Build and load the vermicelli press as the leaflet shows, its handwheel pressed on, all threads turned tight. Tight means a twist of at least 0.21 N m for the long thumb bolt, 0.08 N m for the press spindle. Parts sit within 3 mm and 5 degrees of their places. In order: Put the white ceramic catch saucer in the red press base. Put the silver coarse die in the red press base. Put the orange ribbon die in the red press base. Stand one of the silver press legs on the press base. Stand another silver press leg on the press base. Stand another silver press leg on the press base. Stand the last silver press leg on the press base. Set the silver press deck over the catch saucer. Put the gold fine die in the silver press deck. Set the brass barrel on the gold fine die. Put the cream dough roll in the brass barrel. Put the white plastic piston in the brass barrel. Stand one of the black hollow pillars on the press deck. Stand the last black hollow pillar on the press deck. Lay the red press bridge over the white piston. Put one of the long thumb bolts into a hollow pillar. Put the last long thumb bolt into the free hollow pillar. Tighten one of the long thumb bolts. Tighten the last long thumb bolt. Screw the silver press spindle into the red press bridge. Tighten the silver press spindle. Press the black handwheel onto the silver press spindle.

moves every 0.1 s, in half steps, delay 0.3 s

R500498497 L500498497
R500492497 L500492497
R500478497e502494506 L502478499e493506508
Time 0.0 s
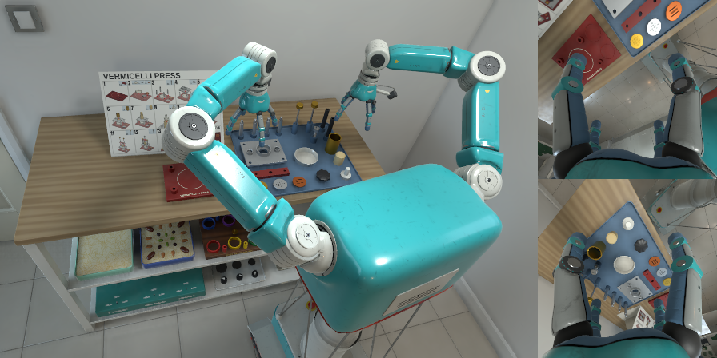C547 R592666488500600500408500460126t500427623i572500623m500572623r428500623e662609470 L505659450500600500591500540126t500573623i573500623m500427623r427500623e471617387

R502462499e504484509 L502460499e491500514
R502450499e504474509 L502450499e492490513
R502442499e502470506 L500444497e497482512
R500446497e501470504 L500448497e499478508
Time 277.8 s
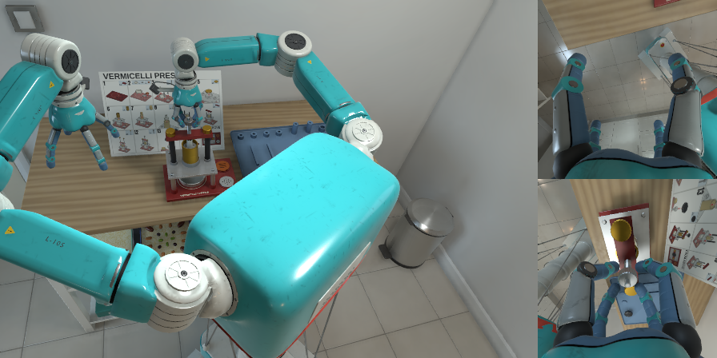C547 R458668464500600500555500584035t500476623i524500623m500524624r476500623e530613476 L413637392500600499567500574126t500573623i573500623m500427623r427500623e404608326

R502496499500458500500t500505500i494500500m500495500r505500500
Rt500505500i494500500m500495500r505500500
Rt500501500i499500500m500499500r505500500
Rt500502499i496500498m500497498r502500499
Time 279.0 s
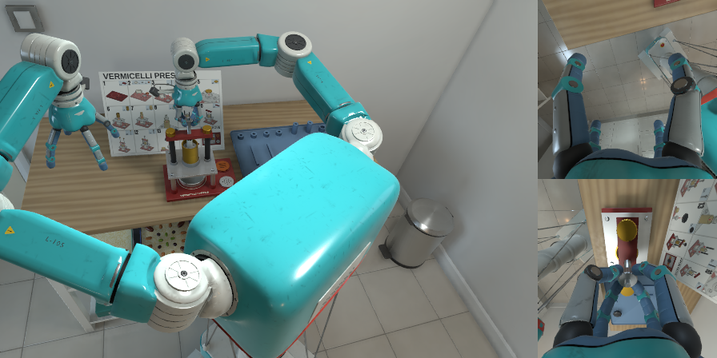C547 R458668464500600500560500580021t500483623i517500624m500517623r483500623e530614476 L413637392500600499567500574126t500573623i573500623m500427623r427500623e404608326

R502496499500612500500
R503496498500610500500t500508496i488500495m500489495r509500496
R503498498500610500500r510500495
R503498498499608498500e500482493
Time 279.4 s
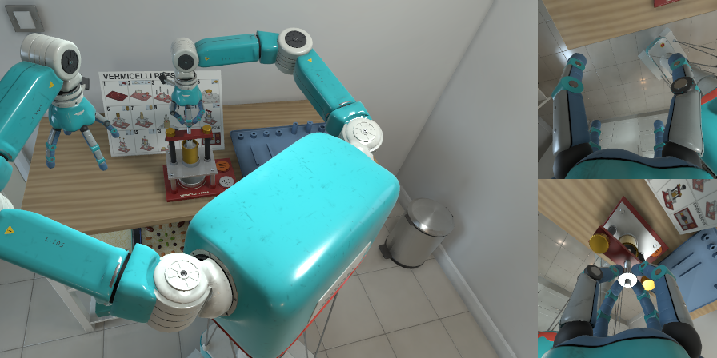C547 R458668464500600500599500513021t500483623i517500624m500517623r483500623e530611475 L413637392500600499567500574126t500573623i573500623m500427623r427500623e404608326

R503496498499608498500t500509496i487500494m500488495r511500495
R503496498500610500500
R503496498500610500500
R504496499500612500500m500488494
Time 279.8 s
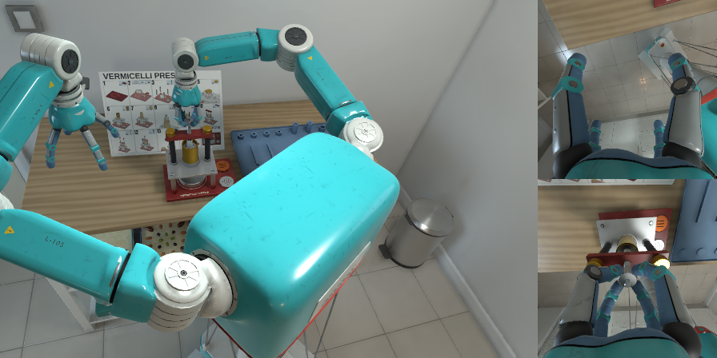C547 R458669464500600499578500437021t500483623i517500624m500517623r483500623e530608474 L413637392500600499567500574126t500573623i573500623m500427623r427500623e404608326

R502498499500588500500
R502498499500544500500
hold
hold
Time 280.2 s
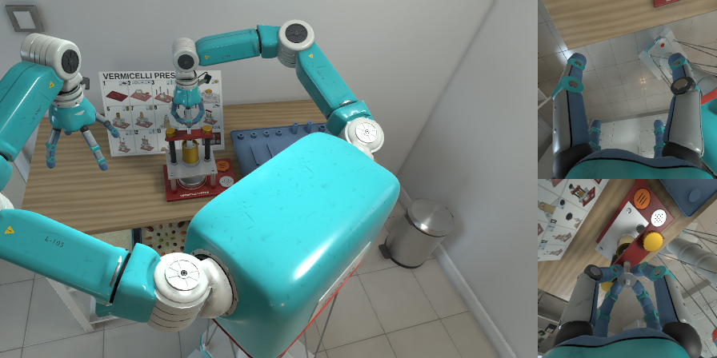C547 R458669464499600500510500400021t500483623i516500623m500517623r482500623e530605473 L413637392500600499567501574126t500573623i573500623m500427623r427500623e404608326

R502498499500504500500t500507497i491500496m500491496r509500496
Rt500502499i497500499m500497499r503500499
Rt500499500i501500500m500501500r499500500
R502492499t500498500i502500500m500502500r498500500
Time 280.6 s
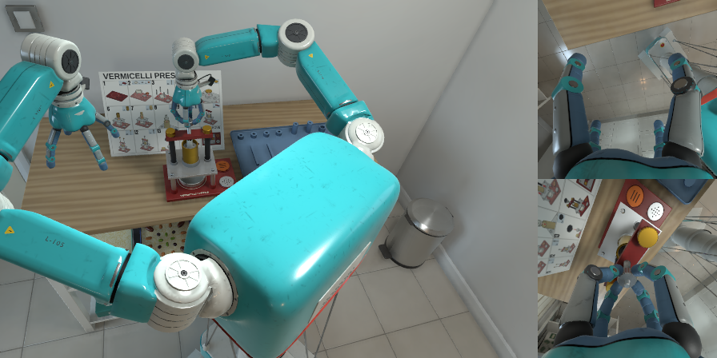C547 R458669464499600500500500400021t500483623i516500623m500517623r482500623e530604473 L413637392500600499567500574126t500573623i573500623m500427623r427500623e404608326

R502472499t500497500i503500500m500503500r497500500
R510452500500498500500t500496500i504500500m500504500r497500500
R547452503500492500500t500493500i508500500m500507500r494500500
R584468506500488500500t500497500i504500500m500503500r498500500
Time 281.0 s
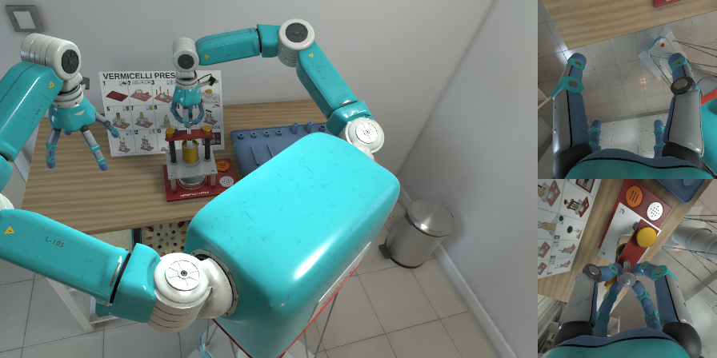C547 R458668464499600499498499400025t500481624i518500623m500519624r480500624e530604473 L413637392500600499567500574126t500573623i573500623m500427623r427500623e404608326

R605494512500486500500t500491500i510500500m500510500r491500500
R609516514500484500500t500484500i517500500m500516500r484500500
R610530511500484500500m500516500
R607534511499484498500e595504522
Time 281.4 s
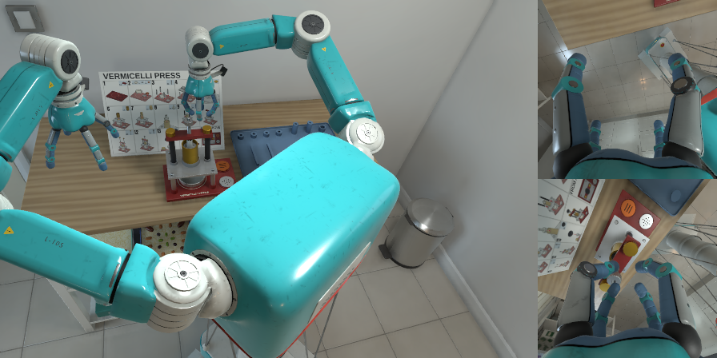C547 R470660465499600500504500400036t500475624i524500623m500524624r476500624e539599476 L413637392500600499567500574126t500573623i573500623m500427623r427500623e404608326

R607538511499484498500t500497499
R604540510500484500500
R604544510500486500500
R603546512500486500500
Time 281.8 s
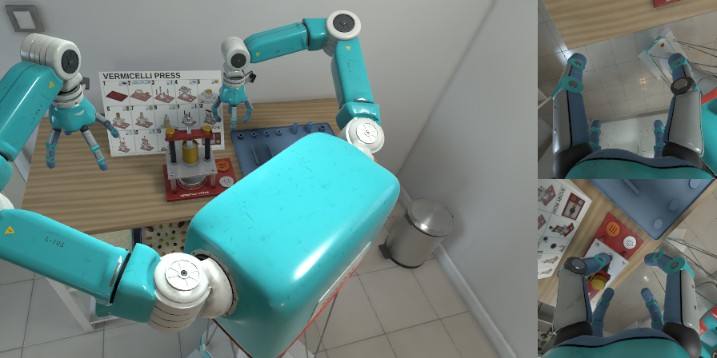C547 R493667468499600500516500401067t500460624i539500624m500540624r461500624e561599482 L413637392500600499567500574126t500573623i573500623m500427623r427500623e404608326

R601548510502484499500
R601548510502484499500
R600548511500484500500
R600552511499484498500
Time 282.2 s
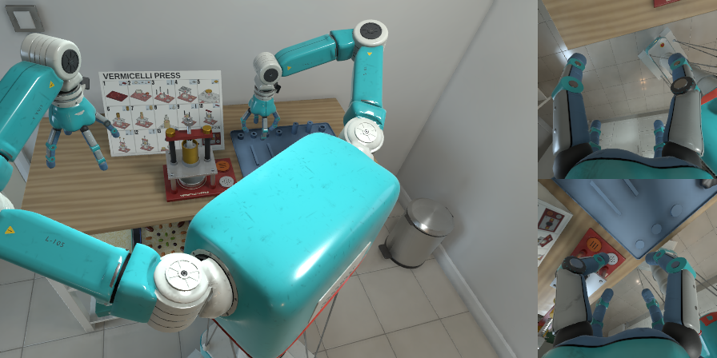C547 R515678471499600500527500404068t500460623i540500624m500541624r460500624e582603484 L413637392500600499567500574126t500573623i573500623m500427623r427500623e404608326

R597552511500484500500
R597554511500484500500
R599556510500486500500
R595556512500486500500
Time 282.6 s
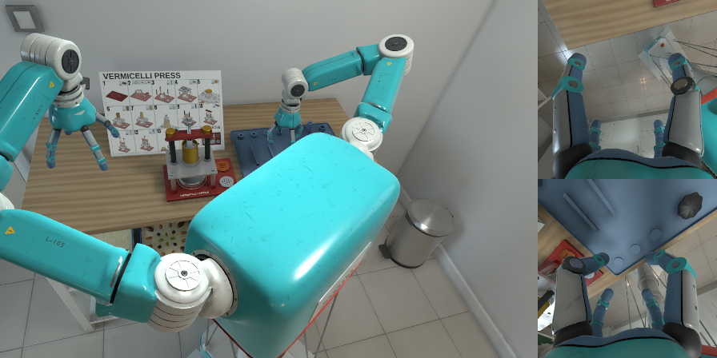C547 R537689474500600500539500408068t500460623i540500624m500541624r460500624e602609480 L414637392500600499567500574126t500573623i573500623m500427623r427500623e404608326

R594558510502484499500
R591562510502484499500
R590566511500484500500
R584566510500486500500
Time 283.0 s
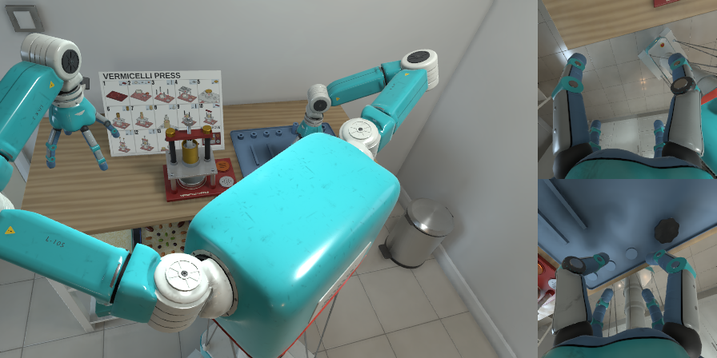C547 R557702476499600500549500413068t500460623i540500624m500541624r460500624e619613470 L414637392500600499567500574126t500573623i573500623m500427623r427500623e404608326

R565562507502488499500
R544554505502490499500
R521536502
R507520500500498500500
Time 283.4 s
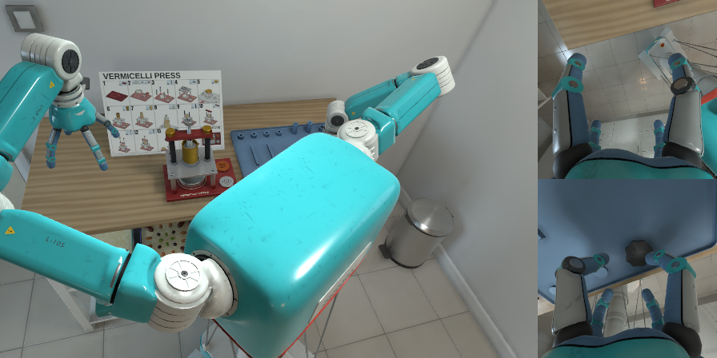C547 R576716478500600500558500419068t500460623i540500624m500541624r460500624e627613463 L414637392500600499567500574126t500573623i573500623m500427623r427500623e404608326

hold
R499500498
hold
hold
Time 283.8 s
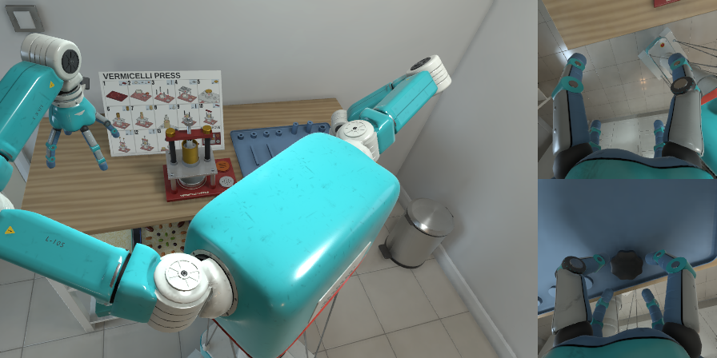C547 R580724479500600500561500421068t500460623i540500624m500541624r460500624e625614466 L413637392500600499567500574126t500573623i573500623m500427623r427500623e404608326

hold
R500516500
R500536500501500502500t500504500i495500499m500495499r505500499
R501540502t500505500
R500530500t500505500i495500500m500495500r505500500
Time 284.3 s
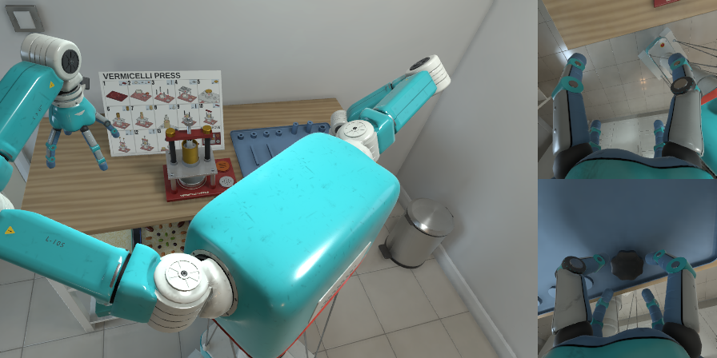C547 R579724479500600500561500421068t500460623i540500624m500541624r460500624e625615466 L413637392500600499567500574126t500573623i573500623m500427623r427500623e404608326

R502514499t500505500i495500500m500495500r505500500
R502502499t500505500i496500500m500495500r504500500
R502498499t500505500i495500500m500495500r505500500
Rt500505500i495500500m500495500r505500500
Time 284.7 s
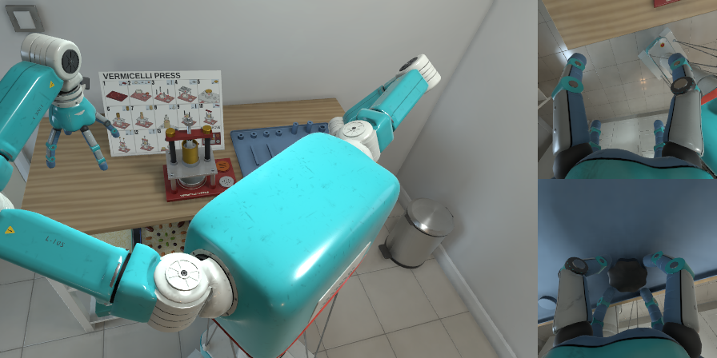C547 R579731479499600501561501421061t500463623i537500623m500537623r464500623e620618471 L413637392500600499567501574126t500573623i573500623m500427623r427500623e404608326

Rt500501500i499500500m500499500r501500500
Rt500513496i482500494m500481494r518500494
Rt500525488i465500482m500465482r535500482
Rt500533481i456500471m500456471r544500471
R500498500t500531482i457500472
Rt500530483r541500473
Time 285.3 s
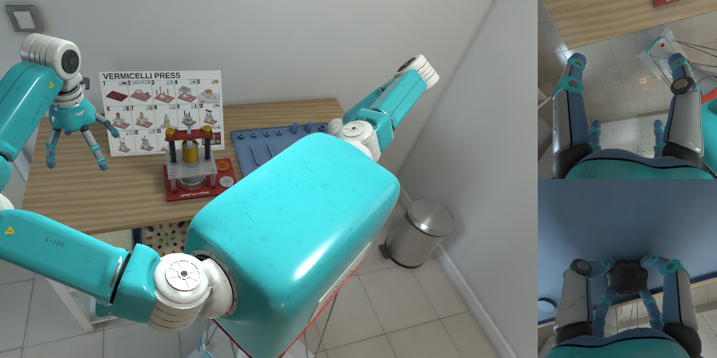C547 R579732479499600501561501421050t500469623i532500623m500532623r468500623e620618472 L413637392500600499567500574126t500573623i573500623m500427623r427500623e404608326

R500498500
Rm500456471
hold
hold
R497480500
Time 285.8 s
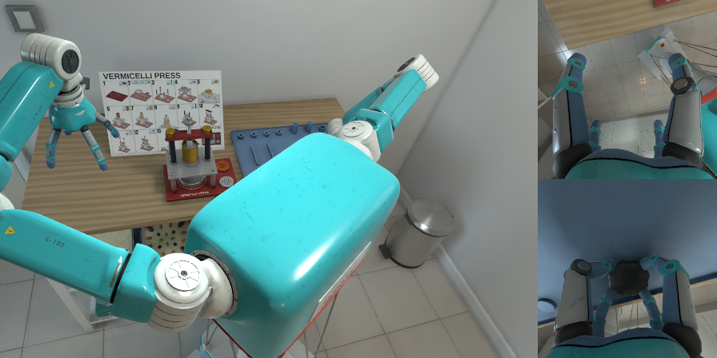C547 R579732479499600501561501421047t500471622i531500622m500532623r471500622e619618472 L413637392500600499567500574126t500573623i573500623m500427623r427500623e404608326

R492458499
R469438495
R445428493
R429424490
R421426491
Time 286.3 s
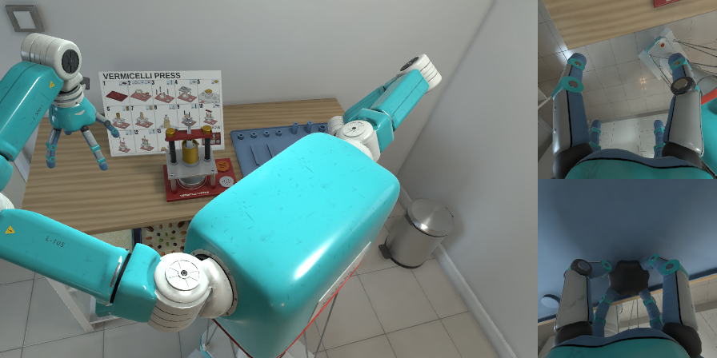C547 R578728479499600501561501421047t500471622i531500622m500532623r471500622e621617470 L413637392500600499567501574126t500573623i573500623m500427623r427500623e404608326

R417430489
R416434490
R413434489
R413436489t500529484i457501472m501456471r541501474
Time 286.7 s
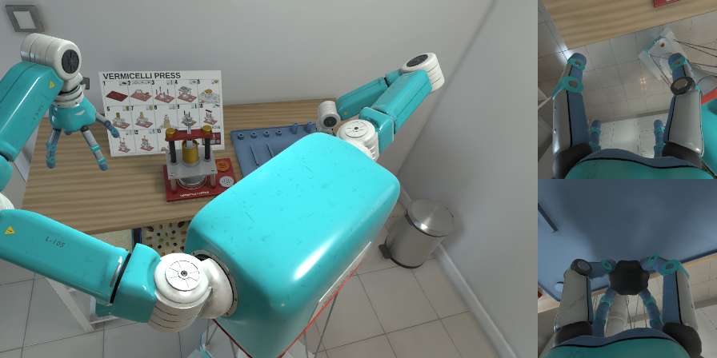C547 R564713477499600501561501421047t500471622i531500622m500532623r471500622e621614469 L413637392500600499567501574126t500573623i573500623m500427623r427500623e404608326

R412438488i457501472m501456471r541501474
R415440488i457501472m501456471r541501474
R412440488i457501472m501456471r541502474e422480529
R410440489i457502472m501456471r541502474
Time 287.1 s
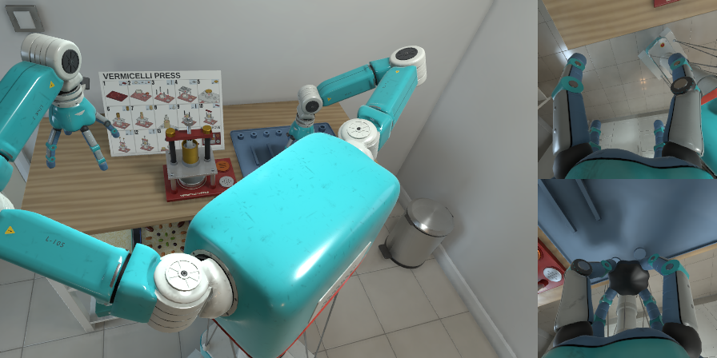C547 R545699475499600501561501421047t500471622i531500622m500532623r471500622e611614476 L413637392500600499567501574126t500573623i573500623m500427623r427500623e404608326

R409440487i457502472m501456471r541502474
R410442489i457502472m501456471r541502474
R410442489i457502472m501456471r541502474
R409442487i457502472m501456471r541502474
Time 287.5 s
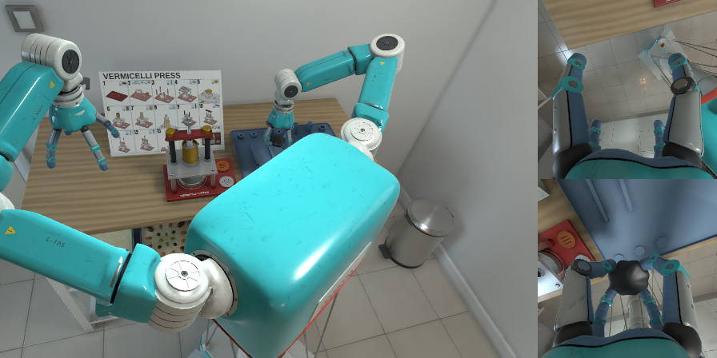C547 R526687473499600501561501421047t500471622i531500622m500532623r471500622e595610483 L413637392500600499567501574126t500573623i573500623m500427623r427500623e404609326

R409444487i457502472m501456471r541502474
R409446487i457502472m501456471r541502474
R406446487500502500500i457502472m501456471r541502474e411478486
R406448487i457502472m501456471r541502474e410478479
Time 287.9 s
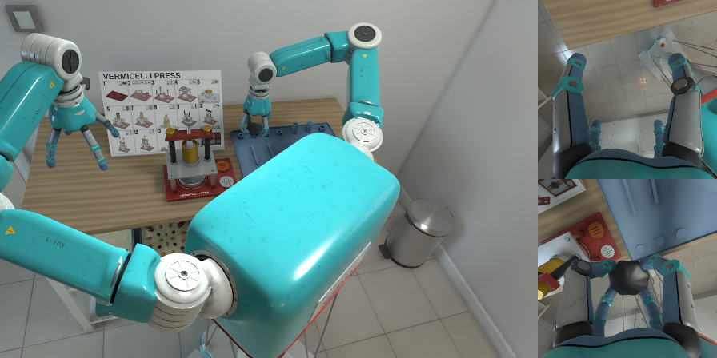C547 R507675470499600501561501421047t500471622i531500622m500532623r471500622e576606485 L413637392500600499567501574126t500573623i573500623m500427623r427500623e404609326

R406450487i457502472m502456471r541502474
R406454487i457502472m502456471r541502474
R405456488i457502472m502456471r541502474
R407464488i457502472m502456471r541503474
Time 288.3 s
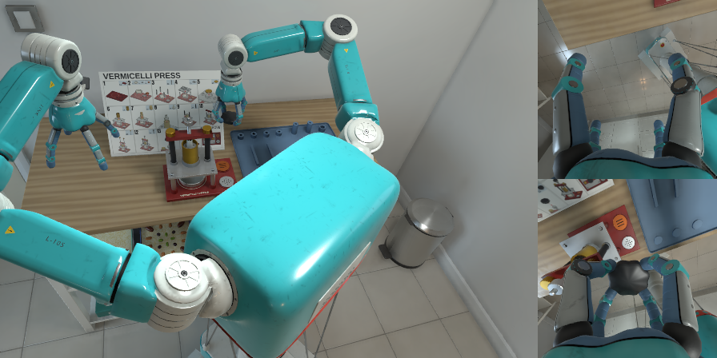C547 R486663468499600500561501420047t500471622i531500622m500532623r471500622e557602483 L413637392500600499567501574126t500573623i573500623m500427623r427500623e404608326

R423484489i457503472m502456471r540503474
R446502490i457503472m502456471r540503474
R472510496i457503471m502456470r540503474
R494510499i457503471m502456470r540503474
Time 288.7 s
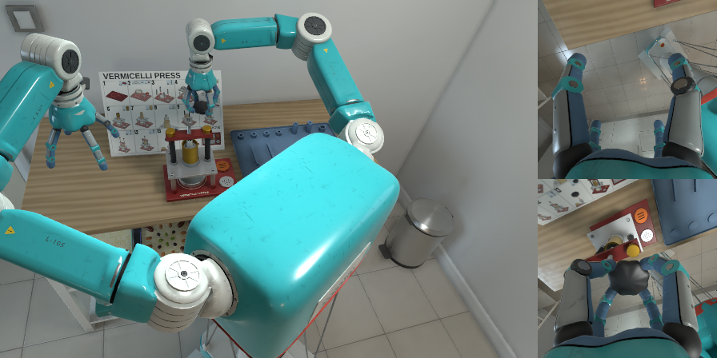C547 R466655465500600500561500421047t500471622i531500622m500532623r471500622e538601476 L413637392500600499567501574126t500573623i573500623m500427623r427500623e404609326

R503506500i457503471m502456470r540503474
Ri457503471m502456470r540503474
Ri457503471m502456470r540503474
Rt500529485i457503471m502456470r540503474
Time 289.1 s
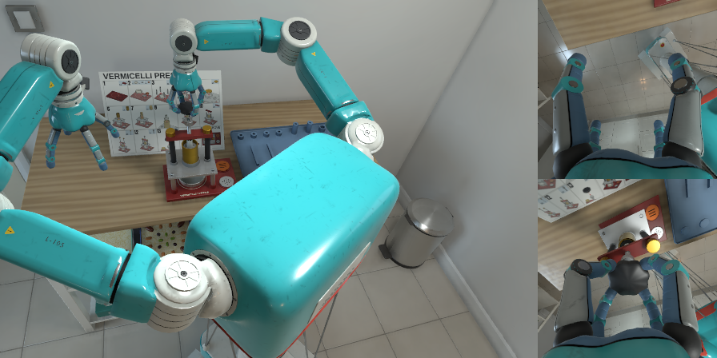C547 R458657464500600500561500421047t500471622i531500622m500532623r471500622e530603472 L413637392500600499567501574126t500573623i573500623m500427623r427500623e404609326

Ri457503471m502456470r540503474
Ri457503471m502456470r540503474
Ri457503471m502456470r540503474
Ri457503471m502456470r540503474
Rt500528485i457503471m502456470r540503475
Ri457503471m502456470r540503475
Ri457503471m502456470r540503475
Ri457503471m502456470r540503475
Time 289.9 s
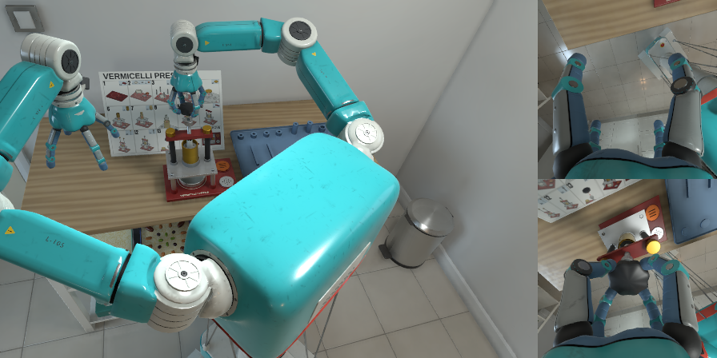C547 R458657464499600500561501420047t500471622i531500622m500532622r471500622e531603473 L413637392500600499567500574126t500573623i573500623m500427623r427500623e404609326

R502496496i457503471m502455470r540503475
Ri457503471m502455469r540503475
Ri457503471m502455469r540503475
Ri457503471m502455469r540503475
Ri457503471m502455469r540503475
Ri457503470m502455469r540503475
R500502500i457503470m502455469r540504475
R497512500499498498500i457503470m502455469r540504475
R499518498i457503471m502456470r540504475
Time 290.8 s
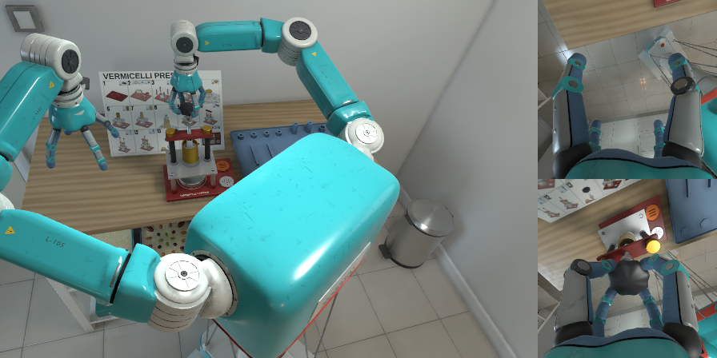C547 R458657464499600500561501420047t500471622i531500622m500532622r471500622e531603472 L413637392500600499567500574126t500573623i573500623m500427623r427500623e404609326

R500516497i457503471m502456470r540504475
R502512499t500528486i457503471m502455469r540504475
R502510499i457503471m502455469r540504475
R502506499i457503471m502455469r540504475
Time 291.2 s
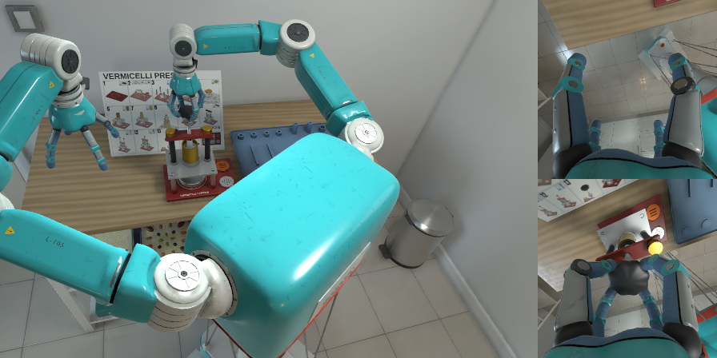C547 R458660464500600500561500421047t500471622i531500622m500532622r471500622e530604473 L413637392500600499567500574126t500573623i573500623m500427623r427500623e404609326

Ri457503470m502455469r540504475
Ri457503470m502455469r540504475
Ri456504470m502455469r540504475
Ri456504470m502455469r540504475
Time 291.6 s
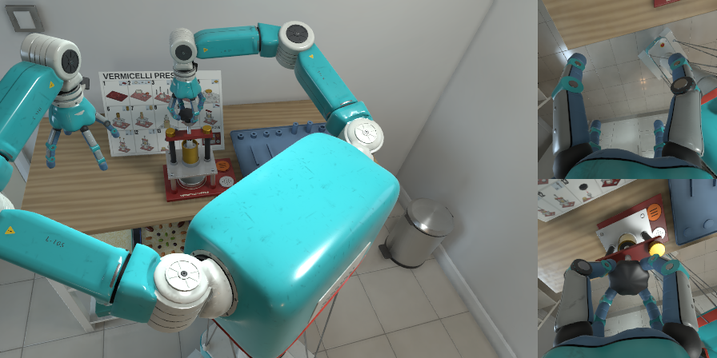C547 R458663464500600500561500421047t500471622i531500622m500531622r471500622e530606473 L413637392500600499567500574126t500573623i573500623m500427623r427500623e404609326

R502500499i456504470m502455469r540504475
R502508499i456504470m502455469r540504475
R502514499i457504470m502455469r540504475
R502518499i457504471m503456470r539504476
R502524499i458504472m503457471r539504476
R502530499t500527486i458504473m503457472r539504476
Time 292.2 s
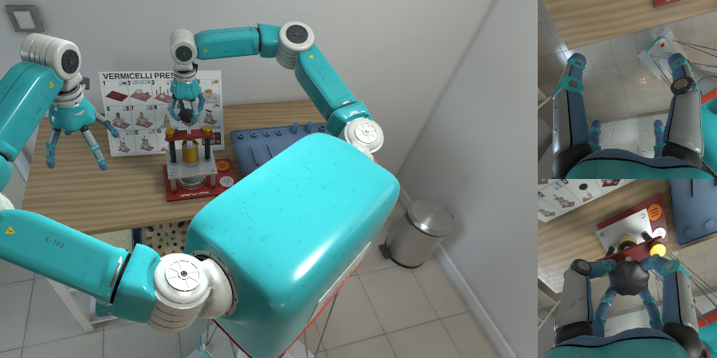C547 R457663464500600500561500421047t500471622i531500622m500531622r471500622e530606473 L413637392500600499567500574126t500573623i573500623m500427623r427500623e404609326

R502532499t500530483m500457473r541500473
hold
hold
hold
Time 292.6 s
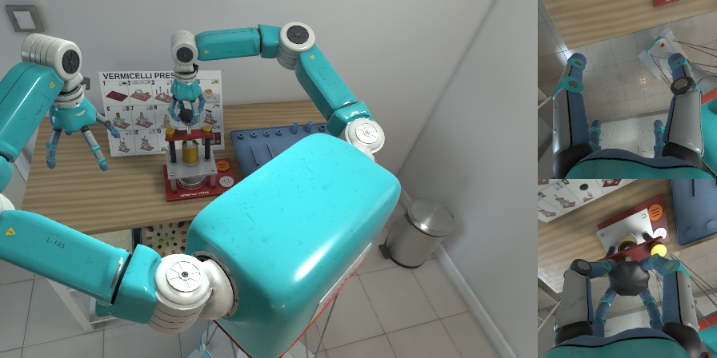C547 R458664464499600500561501421047t500471622i531500622m500531622r471500622e530606473 L414636392500600500567500574126t500573623i573500623m500427623r427500623e404609326

R502520499
R502510499
R502502499
R502494499
R502494499
hold
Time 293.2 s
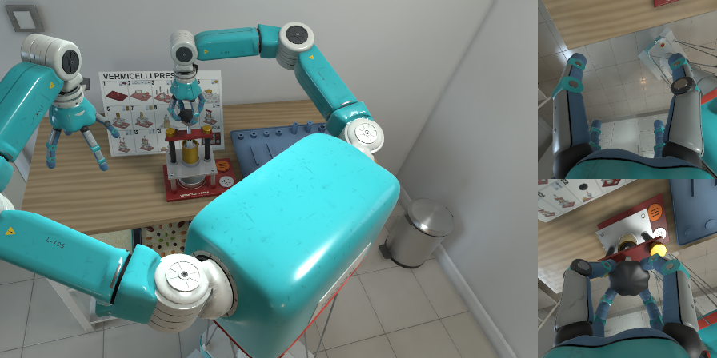C547 R458663464500600500561500421047t500472622i531500622m500531622r471500622e530606473 L413637392500600499567500574126t500573623i573500623m500427623r427500623e404609326

hold
R502496499t500516493i475500490m500475490r524500490
Rt500501500i499500500m500499500r501500500
R502498499t500499500i501500500m500501500r499500500
Rt500498500i502500500m500502500r498500500
Rt500497500i503500500m500503500r498500500
R502496499t500493500i506500500m500506500r493500500
R502478499t500492500i507500500m500506500r492500500
R504454499t500494500i505500500m500504500
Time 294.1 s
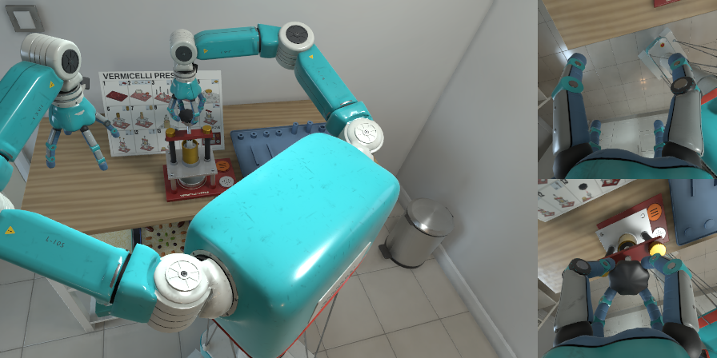C547 R458663464500600500561500421052t500469622i533500623m500534623r469500622e530606473 L413637392500600499567500574126t500573623i573500623m500427623r427500623e404609326

R517434500t500497501
R534424500
R563440501t500499501i500500501r499500501
R587464503e582470527
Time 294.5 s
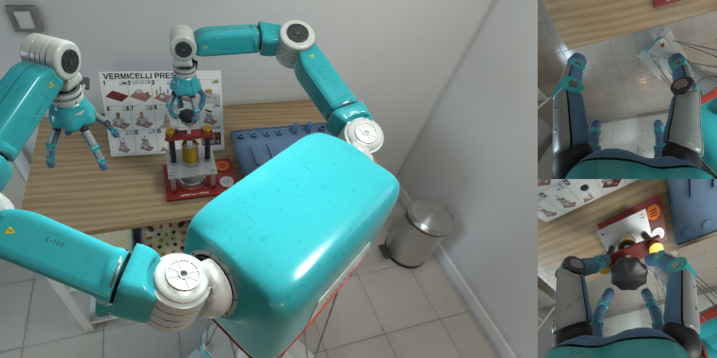C547 R458659464500600500561500421065t500461622i539500623m500540623r461500622e530604473 L413637392500600499567500574126t500573623i573500623m500427623r427500623e404609326

R601480506e593476529
R602486504
R597490504
R585490505
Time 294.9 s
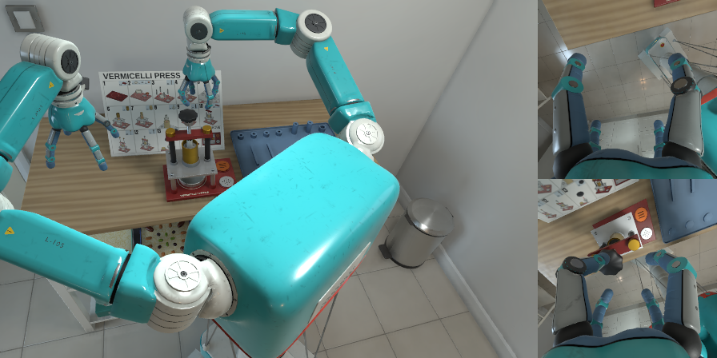C547 R470647465500600500561500421067t500460623i540500623m500540623r459500623e542597476 L413637392500600499567500574126t500573623i573500623m500427623r427500623e404608326

R564490503
R543492501
R522494499
R509498499
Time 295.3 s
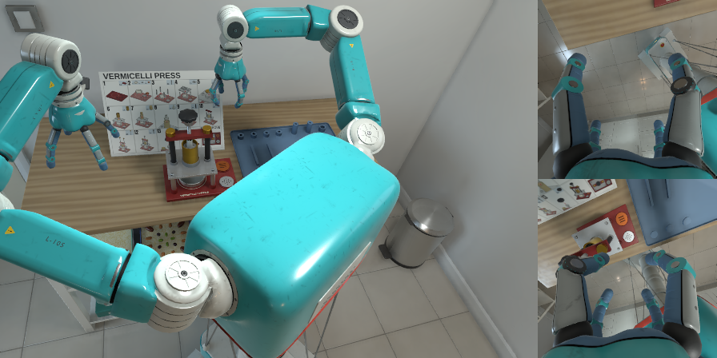C547 R490645466500600500561500421067t500460623i540500623m500540623r460500623e561595480 L413637392500600499567500574126t500573623i573500623m500427623r427500623e404608326

R502498499
hold
hold
hold
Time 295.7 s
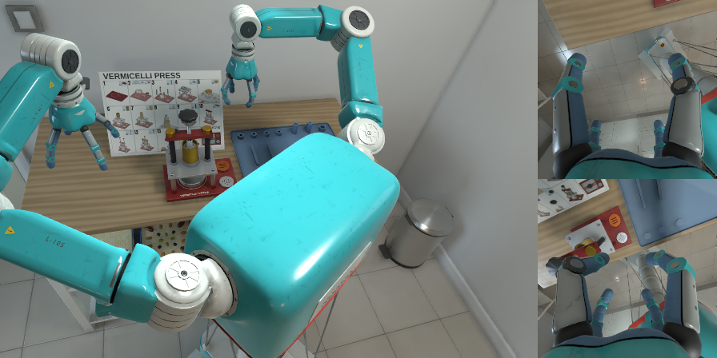C547 R496645466500600500561500421067t500460623i540500623m500540623r460500623e567595481 L413637392500600499567500574126t500573623i573500623m500427623r427500623e404608326

hold
hold
hold
hold
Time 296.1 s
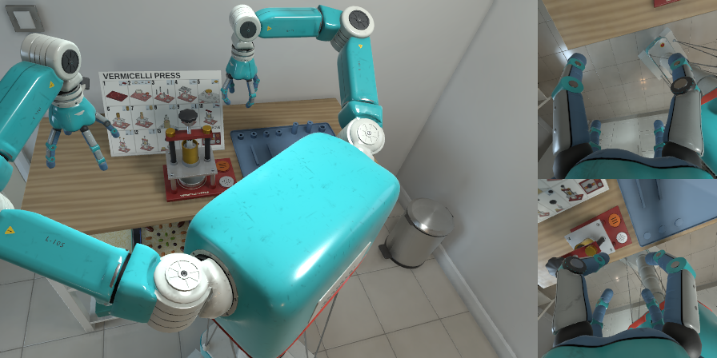C547 R496645466500600500561500421067t500460623i540500623m500540623r460500623e567595481 L413637392500600499567500574126t500573623i573500623m500427623r427500623e404608326

hold
hold
hold
hold
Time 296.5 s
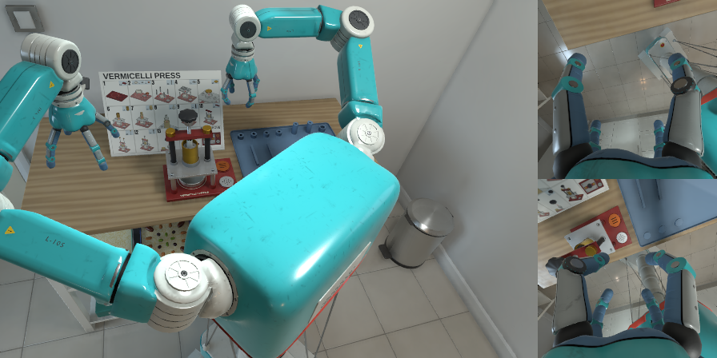C547 R496645466500600500561500421067t500460623i540500623m500540623r460500623e567595481 L413637392500600499567500574126t500573623i573500623m500427623r427500623e404608326

done
